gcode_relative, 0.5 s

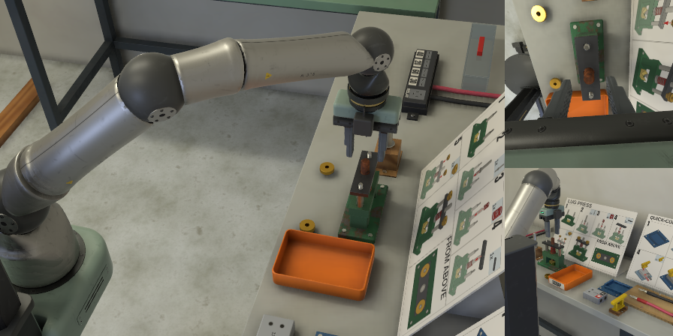R 324 -554 169, 0 0 -100, 1 -100 0, 46. Base. Camera -672 -725 1132, 66 26 -70, 29 -95 -8

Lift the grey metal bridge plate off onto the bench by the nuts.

G91 G1 X-0.1 Y-0.7 Z-13.2
